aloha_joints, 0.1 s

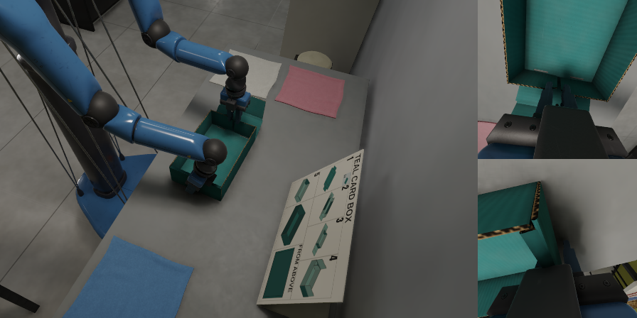R joints -8 16 65 1 -100 13, 446 -160 20, -32 -3 -95, -8 -99 6, 24. L joints -12 9 88 0 -96 -82, 486 130 81, 2 0 -100, -100 7 -2, 20. Torso joints 788. Base. Camera 721 -658 934, -15 58 -80, 94 33 6
[-0.209, 0.159, 1.534, -0.005, -1.676, -1.434, 0.21, -0.142, 0.286, 1.128, 0.013, -1.746, 0.232, 0.26, 0.788, 0.000, 0.000, 0.000]

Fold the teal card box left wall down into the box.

[-0.208, 0.168, 1.511, -0.005, -1.674, -1.434, 0.22, -0.138, 0.336, 0.991, 0.029, -1.725, 0.214, 0.32, 0.787, 0.000, 0.000, 0.000]
